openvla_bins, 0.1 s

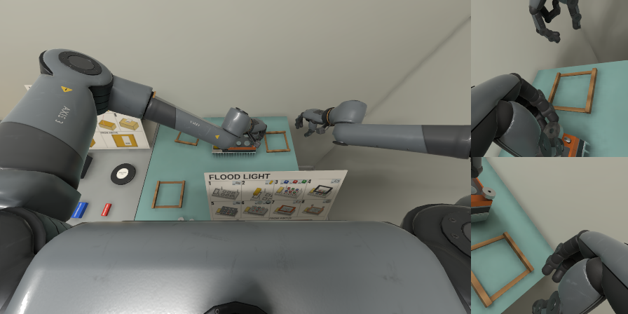R 302 -122 703, 1 46 89, -41 -81 43, 35, tips 17 21 124, 26 72 124, 6 72 124, -13 40 67. L 88 -75 685, 0 47 88, -70 63 -34, 18, tips 16 -28 123, 25 -63 125, 6 -61 124, -14 -42 56. Base. Head 0 62. Camera 689, 0 -47 -88

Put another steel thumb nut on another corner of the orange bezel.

128 128 128 128 128 128 92 128 128 128 128 128 128 128 128 128 128 128 128 128 130 132 128 128 128 7 128 128 128 128 128 128 128 128 128 128 128 128 128 128 128 128 128
